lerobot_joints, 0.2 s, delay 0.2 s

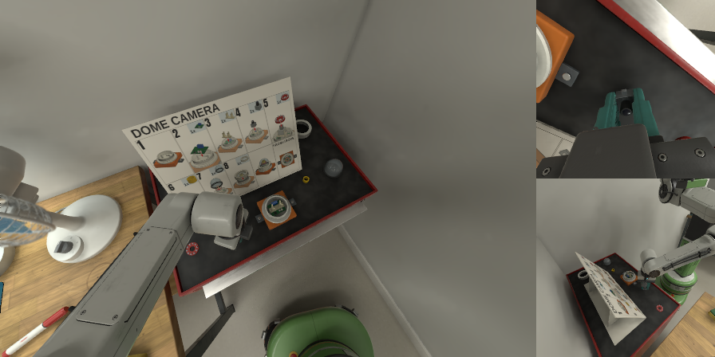R joints -94 84 121 106 -74 -63 101, 602 251 29, 0 0 -100, -88 48 0, 21. Torso joints 531. Base. Head -11 64. Camera 503 183 571, 43 -8 -90, -19 -98 0
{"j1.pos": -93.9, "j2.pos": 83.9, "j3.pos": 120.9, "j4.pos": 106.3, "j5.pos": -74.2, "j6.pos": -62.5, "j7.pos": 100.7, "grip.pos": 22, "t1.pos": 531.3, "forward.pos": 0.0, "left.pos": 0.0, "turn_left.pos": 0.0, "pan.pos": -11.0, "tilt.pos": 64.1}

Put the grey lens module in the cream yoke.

{"j1.pos": -91.7, "j2.pos": 85.8, "j3.pos": 113.8, "j4.pos": 111.9, "j5.pos": -80.2, "j6.pos": -69.3, "j7.pos": 81.1, "grip.pos": 13, "t1.pos": 531.3, "forward.pos": 0.0, "left.pos": 0.0, "turn_left.pos": 0.0, "pan.pos": -11.1, "tilt.pos": 64.0}
